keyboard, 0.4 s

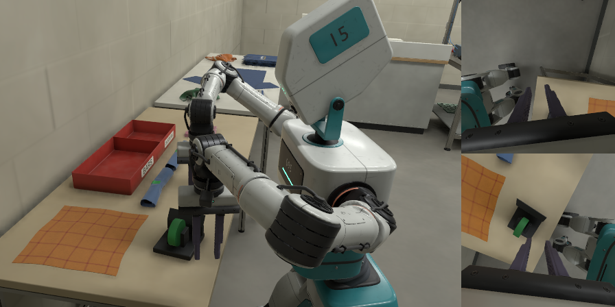R -57 583 956, 0 100 0, 99 0 13, 34. L -25 583 719, 0 100 0, -99 0 -13, 34. Base. Camera 770, 2 42 91, 100 -5 0

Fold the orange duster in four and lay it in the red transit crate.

B 14 -1 -9.3
